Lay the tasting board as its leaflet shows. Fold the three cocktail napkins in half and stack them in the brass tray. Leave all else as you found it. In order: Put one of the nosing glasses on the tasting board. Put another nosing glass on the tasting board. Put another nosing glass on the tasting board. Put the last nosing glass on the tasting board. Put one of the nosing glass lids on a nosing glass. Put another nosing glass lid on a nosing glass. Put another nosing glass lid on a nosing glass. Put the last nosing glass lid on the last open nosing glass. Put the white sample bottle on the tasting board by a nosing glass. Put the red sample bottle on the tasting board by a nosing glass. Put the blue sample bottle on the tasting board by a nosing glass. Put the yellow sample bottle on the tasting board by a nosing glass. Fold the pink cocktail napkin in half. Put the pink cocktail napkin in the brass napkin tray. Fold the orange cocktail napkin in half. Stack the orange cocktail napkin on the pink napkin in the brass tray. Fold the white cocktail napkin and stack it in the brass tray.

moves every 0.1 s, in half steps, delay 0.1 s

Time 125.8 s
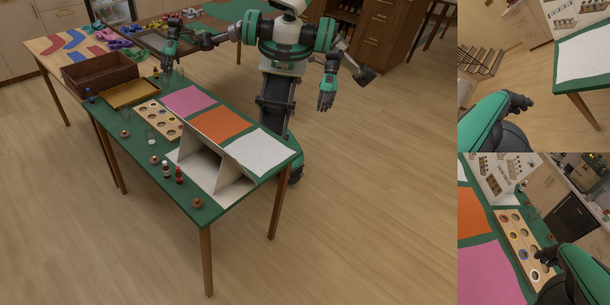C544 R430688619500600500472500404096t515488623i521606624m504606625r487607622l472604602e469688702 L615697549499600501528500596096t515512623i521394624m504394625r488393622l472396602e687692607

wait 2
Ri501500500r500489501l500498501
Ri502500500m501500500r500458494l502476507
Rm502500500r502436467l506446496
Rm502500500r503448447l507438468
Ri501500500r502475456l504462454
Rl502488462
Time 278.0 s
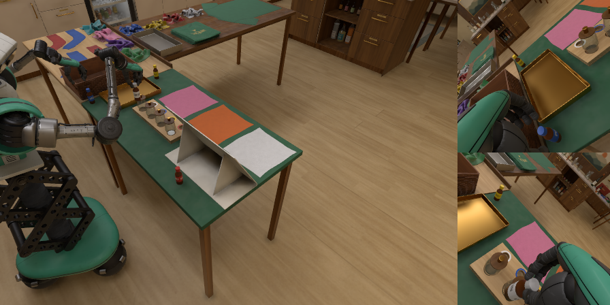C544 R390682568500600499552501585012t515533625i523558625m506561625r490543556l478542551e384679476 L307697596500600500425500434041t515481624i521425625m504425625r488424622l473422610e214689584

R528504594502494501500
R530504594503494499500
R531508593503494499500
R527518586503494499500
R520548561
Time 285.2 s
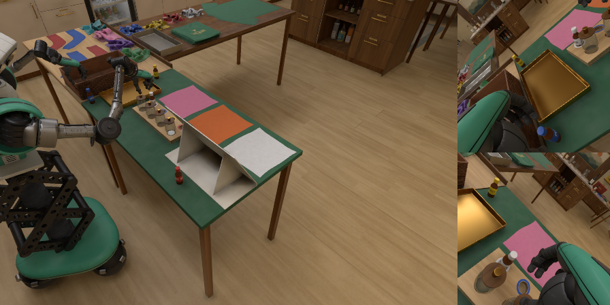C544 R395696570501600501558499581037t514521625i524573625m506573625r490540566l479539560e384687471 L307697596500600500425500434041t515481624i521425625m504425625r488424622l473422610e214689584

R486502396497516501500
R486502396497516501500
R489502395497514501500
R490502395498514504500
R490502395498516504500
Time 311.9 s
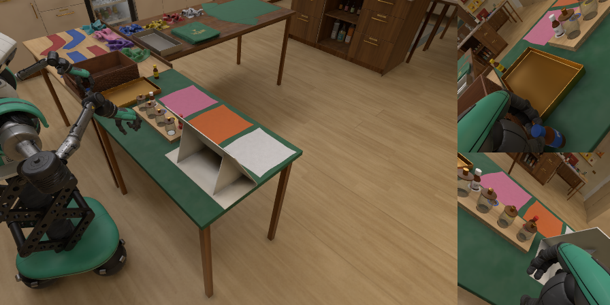C544 R397697494501600500575500566031t515524624i524569625m506570626r490541566l479539559e373653392 L309718608500600500411500455011t515467624i524439625m506443625r490460560l479460554e210698576

L501476498l500499498
L501462498
L504446497t501488496m500506497r499499499
L509434495499498502500t502486496i499507498m500507497r499499499l500499499
L528432489499500502500
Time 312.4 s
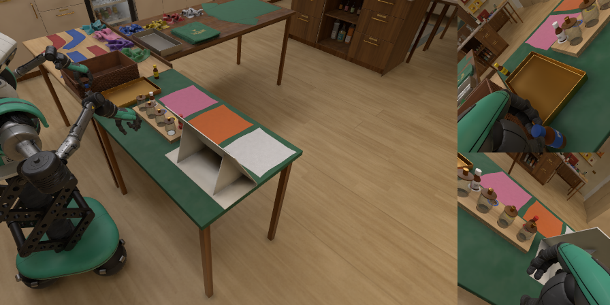C544 R397697494501600500575500566031t515524624i524569625m506570626r490541566l479539559e373653392 L310706607500600500411500455011t516467624i524439625m506443625r490459557l478459552e212694580

L552440480499502502500r500499499l500499499e558472550
L570450474500504500500t501486496r500498499e580490545
L581460470501506498500e598506536
L586466468501506498500e605510526
L588466469499506497500
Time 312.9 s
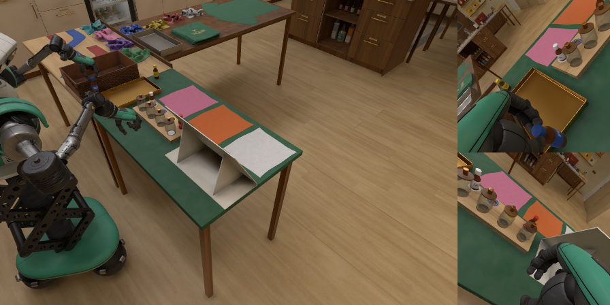C544 R397697494501600500575500566031t515524624i524569625m506570626r490541566l479539559e373653393 L327695601499600500409499459011t516467624i524439625m507443625r490457556l478458551e233691591

L586464468499504497500
L586468468501504498500
L586468468501506498500
L586468468500506500500
L587470471498506499500
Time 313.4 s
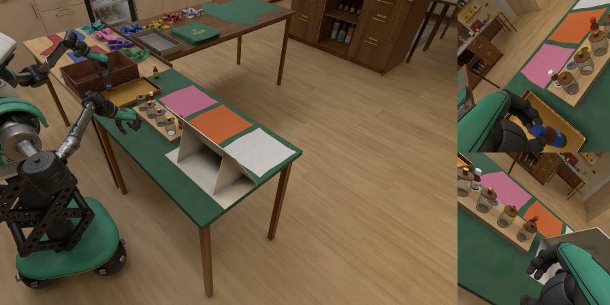C544 R397697494501600500575500566031t515524624i524569625m506570626r490541566l479539559e373653392 L350687593499600500407499463011t516467624i524439625m507443626r490457556l478458551e260689593

L589474472499506497500
L592480475
L594486476501504498500
L595492479
L595496482501502498500
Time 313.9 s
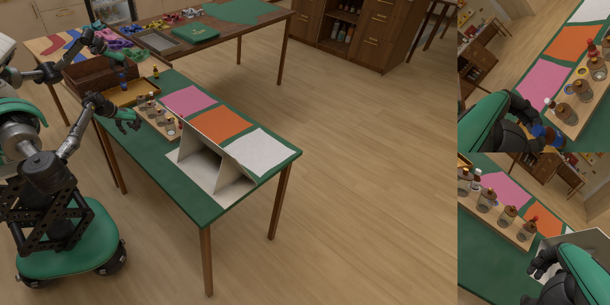C544 R397697494501600500575500566031t515524624i524569625m506570626r490541566l479539559e373653392 L374683586498600500406498467011t516467624i524439625m507443626r490457556l478458551e282682588

L596500484499502497500
L596500484
L596500484500502496500
L599500483502504496500
L597504482
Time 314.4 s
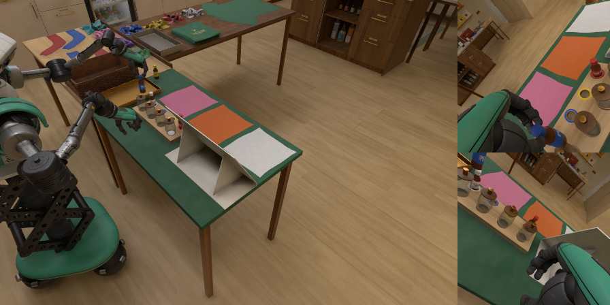C544 R397697494501600500575500566031t515524624i524569625m506570626r490541566l479539559e373653392 L401683582498600500405499470011t516467624i524439625m507443626r490457556l478458551e300673578

L597508482499504497500e561442443
L578530486e541450457
L546562491e513480486
L519584498e492514507
L503590504
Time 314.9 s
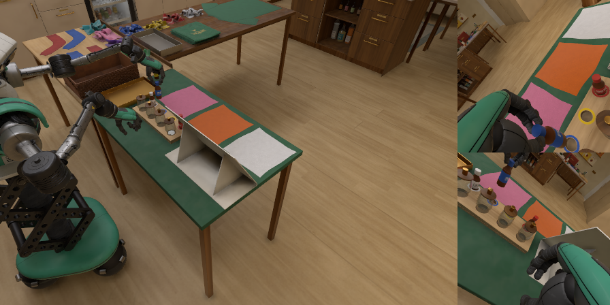C544 R397697494501600500575500566031t515524624i524569625m506570626r490541566l479539559e373653392 L414694579499600500404499471011t516467624i524439625m507443626r490457556l478458551e308664569

L501578503
L500564500
L500546500
L497530501
L499514502
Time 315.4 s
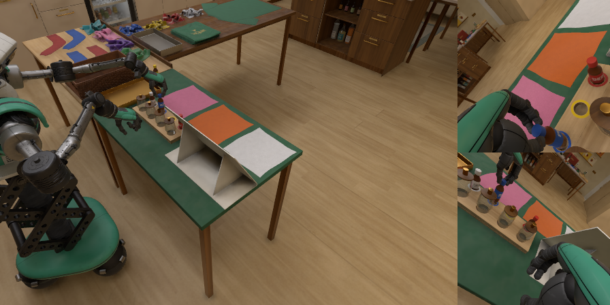C544 R397697494501600500575500566031t515524624i524569625m506570626r490541566l479539559e373653392 L414709580500600500404500471011t516467624i524439625m507443626r490457556l478458551e307672570

Lt500487496i498508497m499508496
hold
hold
L498500499
L498502504
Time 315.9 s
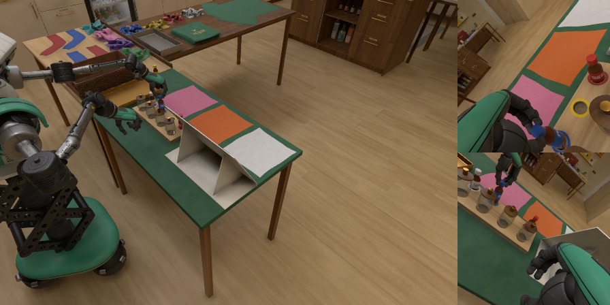C544 R397697494501600500575500566031t515524624i524569625m506570626r490541566l479539559e373653392 L414709580500600500404500471011t516468624i524439625m506444625r490457556l478458551e306672570

L499502506
L501502507
L501502503
L499506502
L498508499
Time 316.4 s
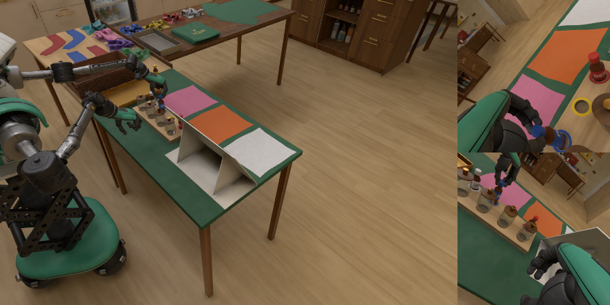C544 R397697494501600500575500566031t515524624i524569625m506570626r490541566l479539559e373653392 L414711581500600500404500471011t516468624i524439625m506444625r490457556l478458551e307673570

L500508500
L500506500
L500508500
L500508500
L500508500
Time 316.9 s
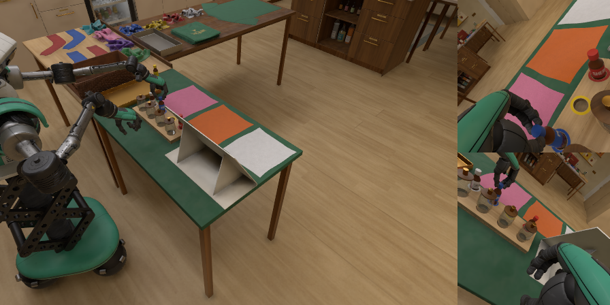C544 R397697494501600500575500566031t515524624i524569625m506570626r490541566l479539559e373653392 L414713581500600500404500471011t516468624i524439625m506444625r490457556l478458551e306674569

L498508499
L498508499
L500508500
L500508500
L498508499
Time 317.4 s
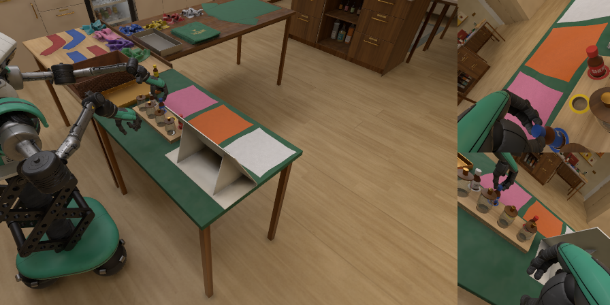C544 R397697494501600500575500566031t515524624i524569625m506570626r490541566l479539559e373653392 L414716581500600500404500471011t516468624i524439625m506444625r490457556l478458551e306675569

L498508499
hold
L499498502
hold
hold
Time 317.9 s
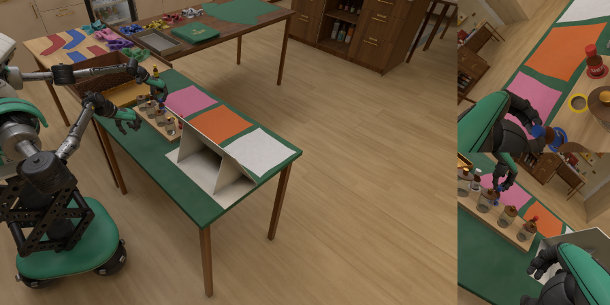C544 R397697494501600500575500566031t515524624i524569625m506570626r490541566l479539559e373653392 L414716581500600500404500471011t516468624i524439625m506444625r490457556l478458551e306675569

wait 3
Lt500492498i499504499m500504499
Lt500499500i500501500m500501500
Lt500501500i500499500m500499500
L500500500t500501500i500498500m500498500
Lt500502500i500498500
Lt500502500i500497500m500497500
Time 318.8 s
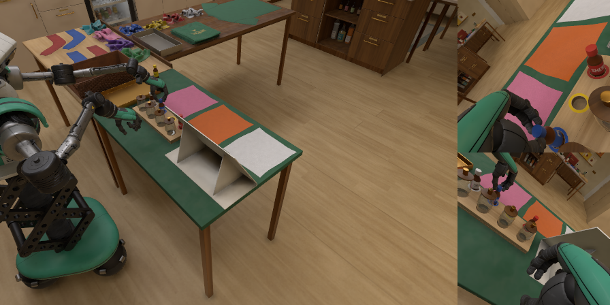C544 R397697494501600500575500566031t515524624i524569625m506570626r490541566l479539559e373653392 L414716581500600500404500471015t516470625i524437625m506442625r490457556l478458551e306675569

Lt500507500i500493500m500489500r500501502l500501501
Lt500505500i500494500r500500504l501502505
Li500497500r500501504l500501503
Lr500502506l501501506
Lr500502505l500501504
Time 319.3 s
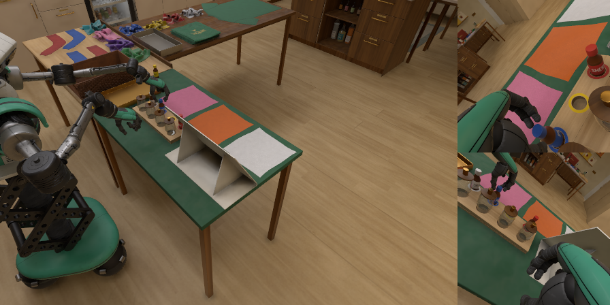C544 R397697494501600500575500566031t515524624i524569625m506570626r490541566l479539559e373653392 L414716581500600500404500471029t515475625i524431625m506431625r490458561l478460555e306675569

Lr500500503
Lr500500502l500500502
Li500499500r500500502l501500501
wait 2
L500492500
L500484500
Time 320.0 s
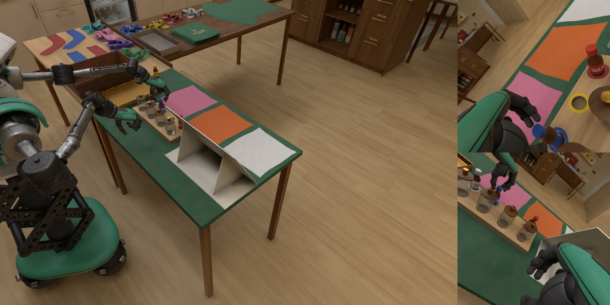C544 R397697494501600500575500566031t515524624i524569625m506570626r490541566l479539559e373653392 L414716581500600500404500471030t515476625i524430625m506431625r490459566l479461559e306675569

L500468500
L498456499
L496436500
L488426501
L459438507500496500500
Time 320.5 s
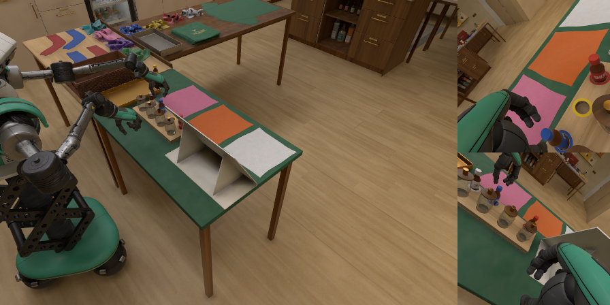C544 R397697494501600500575500566031t515524624i524569625m506570626r490541566l479539559e373653392 L414705581500600500404500471030t515476625i524430625m506431625r490459566l479461559e306670571

L428460512500492500500
L405484517499488502500
L399494516499488502500e420530564
L397500515499488502500
L397500515501490503500
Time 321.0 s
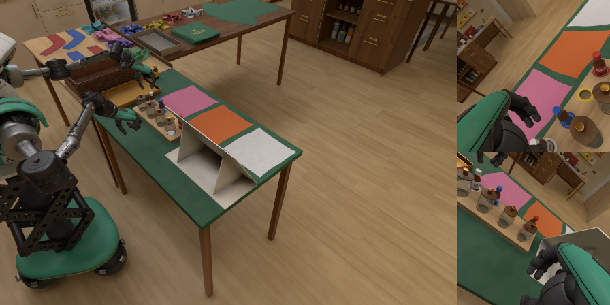C544 R397697495500600500575500566031t515524624i524569625m506570626r490541566l479539559e373653392 L394697584501600500407501463030t515476625i524430625m506431625r490459566l479461559e288677586

L398500513501490503500
L398500513499488502500
L399500516499488502500
L399500516498488504500
L399500516498490504500
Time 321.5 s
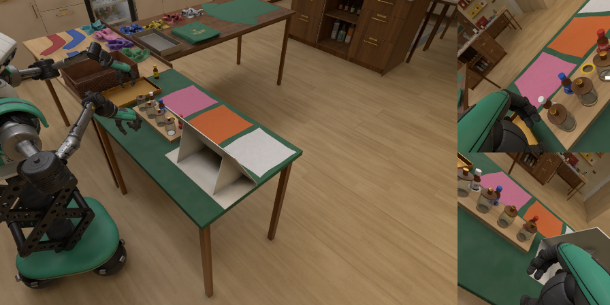C544 R397697494501600500575500566031t515524624i524569625m506570626r490541566l479539559e373653392 L367697588501600501412501453030t515476625i524430625m506431625r490459566l479461559e267682594

L398502513499490502500e409496518
L400500514499488502500e404490516
L398500513499488502500
L400500514499488502500
L400502514499488502500
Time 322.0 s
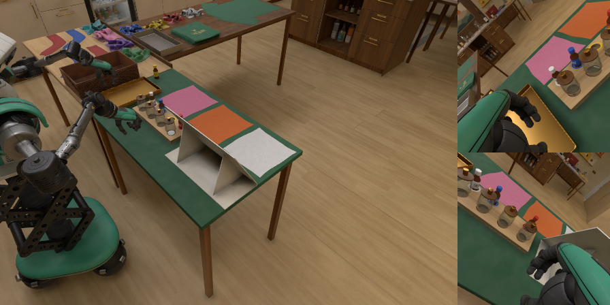C544 R397697494501600500575500566031t515524624i524569625m506570626r490541566l479539559e373652392 L344697591501600500416501445030t515476625i524430625m506431625r490459566l479461559e242680597

L400500514498490504500
L400500514498490504500
L404500514499490502500
L414502512499490502500
L429500508499492502500
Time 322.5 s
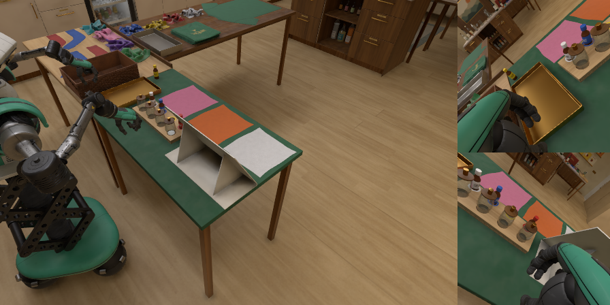C544 R397697494500600500575500566031t515524624i524569625m506570626r490541566l479539559e373652392 L319697594501600500422501438030t515476625i524430625m506431625r490459566l479461559e214666592

L446500505499494502500
L464500505499496502500
L478500505
L488500501
L496500500
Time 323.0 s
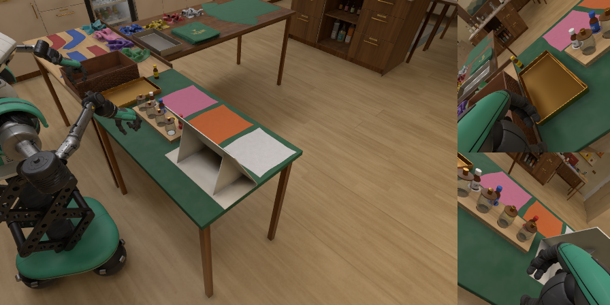C544 R397697494501600500575500566031t515524624i524569625m506570626r490541566l479539559e373653392 L308696596500600500425500434030t515476625i524430625m506431625r490459566l479461559e203653585

hold
hold
B500499500
B500497500
B500493500
B500489500
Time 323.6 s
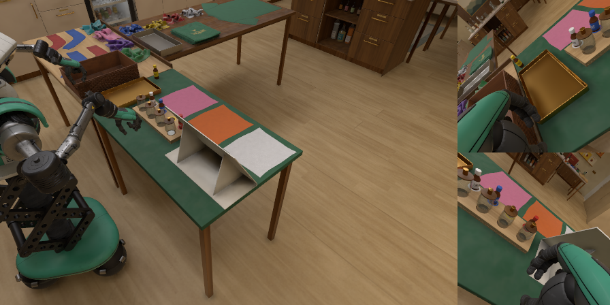C544 R397697494501600500575500566031t515524624i524569625m506570626r490541566l479539559e374653392 L308697595500600500425500434030t515476625i524430625m506431625r490459566l479461559e204653585

B500485500
B500482501
B500478501
B499475501
B499471500
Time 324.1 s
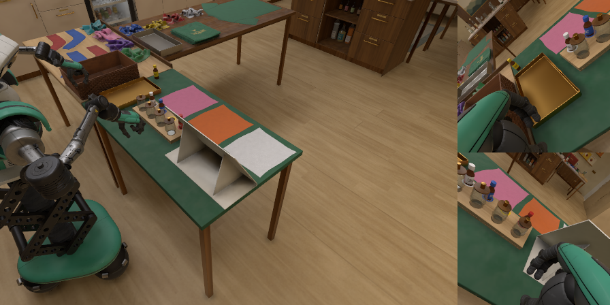C544 R404697487501600500575500566031t515524624i524569625m506570626r490541566l479539559e380653384 L315697588500600500425500434030t515476625i524430625m506431625r490459566l479461559e210653577

B499467500
L501498498 B500464501
B500461501
B500458501
B499454501
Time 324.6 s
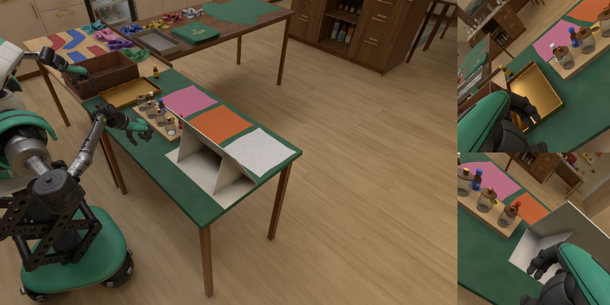C544 R415697474501600500575500566031t515524624i524569625m506570626r490541566l479539559e393653370 L325697575500600500425500434030t515476625i524430625m506431625r490459566l479461559e222653563

B499452501
B499449501
B500447501
B500444501
B499442501
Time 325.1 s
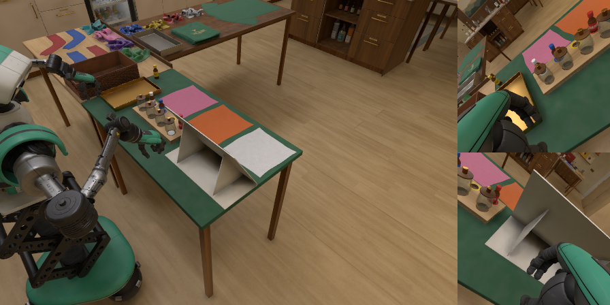C544 R434697453501600500575500567031t515524624i524569625m506570626r490541566l479539559e410653351 L343696554500600500425500434030t515476625i524430625m506431625r490459566l479461559e239653543

B499440502
B499438502
B499436501
B499435501
B500434502
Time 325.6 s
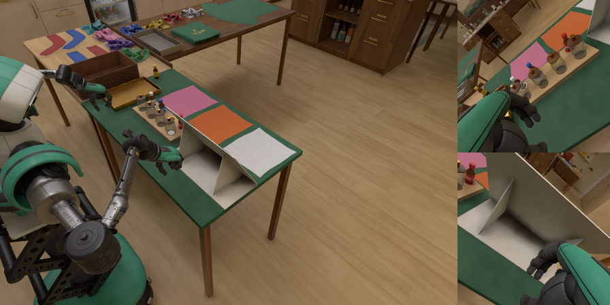C544 R452697432501600500574500567031t515524624i524569625m506570626r490541566l479539559e431653327 L362696532500600500425500433030t515476625i524430625m506431625r490459566l479461559e260653518

B500433502
B499432501
B499432501
B499431502
B499431502
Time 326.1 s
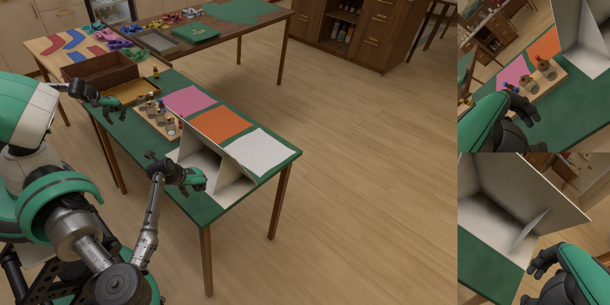C544 R475697407501600500574500567031t515524624i524569625m506570626r490541566l479539559e455653302 L384696507500600500426500433030t515476625i524430625m506431625r490459566l479461559e282653492

B499431501
B499431501
B499431502
B499432502
B500434501
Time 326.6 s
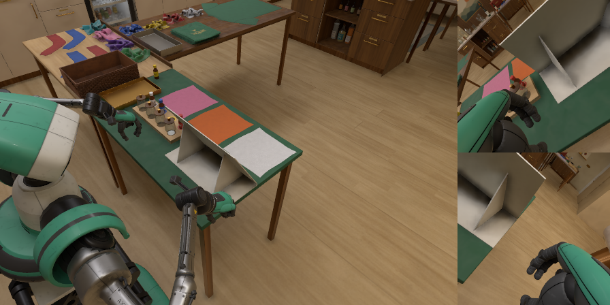C544 R501697379501600500573500568031t515524624i524569625m506570626r490541566l479539559e479653277 L409696478500600500426500432030t515476625i524430625m506431625r490459566l479461559e305653465

B500435501
B499436502
B499437502
B499439501
B499440501
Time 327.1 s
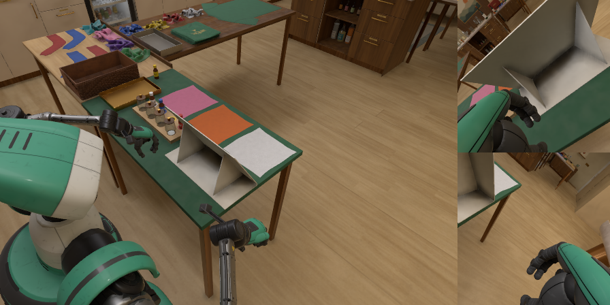C544 R520697358501600500573500568031t515524624i524569625m506570626r490541566l479539559e501653253 L428696457500600500427500432030t515476625i524430625m506431625r490459566l479461559e326653441

B499443501
B500445501
B500448501
B499450501
B499453501
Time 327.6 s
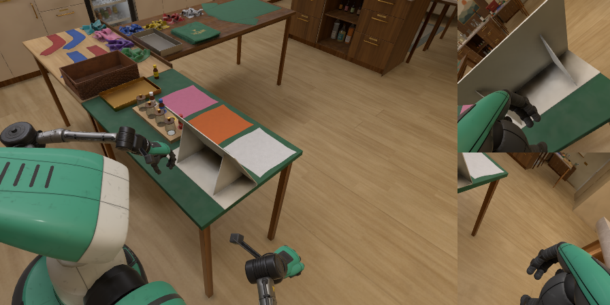C544 R541697336500600500573500569031t515524624i524569625m506570626r490541566l479539559e520653233 L449696434500600500427500432030t515476625i524430625m506431625r490459566l479461559e344653420

B500456501
B500459501
B499462501
B499465501
B500469501
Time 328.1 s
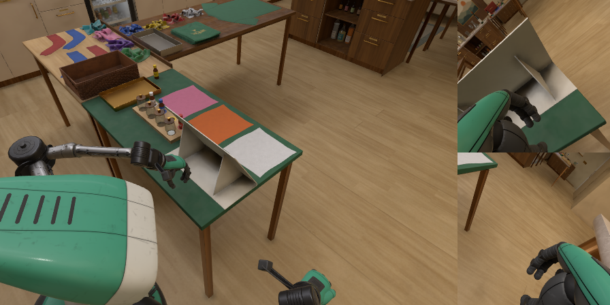C544 R555697321500600500573500569031t515524624i524569625m506570626r490541566l479539559e534653218 L462696419500600500427500432030t515476625i524430625m506431625r490459566l479461559e358653405

B500472501
B500476500
B500479500
B500483500
B499487501
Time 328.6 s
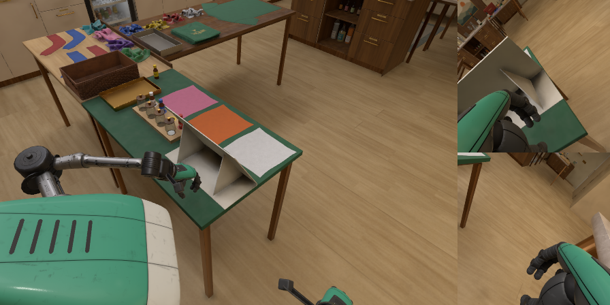C544 R563697312500600500572500569031t515524624i524569625m506570626r490541566l479539559e543653210 L470696410500600500427500431030t515476625i524430625m506431625r490459566l479461559e366653396

B499491500
B500495500
B501498501
B500497505
B500493512
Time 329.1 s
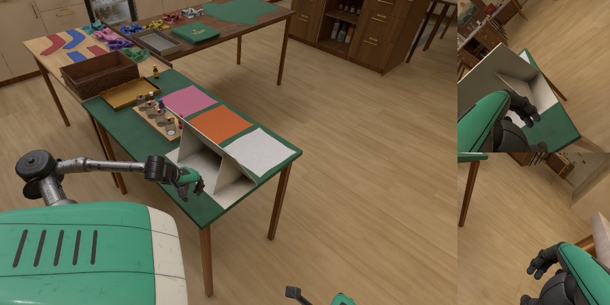C544 R565697311501600500572500569031t515524624i524569625m506570626r490541566l479539559e545653208 L472696409500600500427500431030t515476625i524430625m506431625r490459566l479461559e368653394

B500489519
B500486527
B500482534
B501478541
B502474547
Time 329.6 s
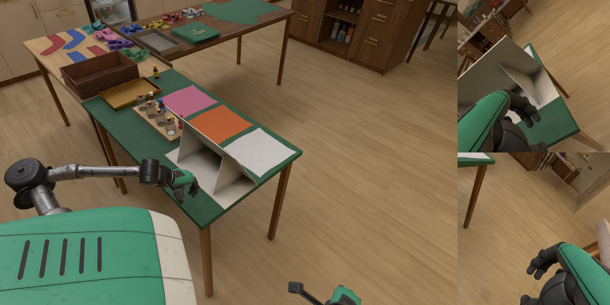C544 R567697317501600500566500575031t515524624i524569625m506570626r490541566l479539559e559653213 L466696406500600500434500425030t515476625i524430625m506431625r490459566l479461559e363653380

B502471554
B502467560
B502464565
B502461570
B502460575
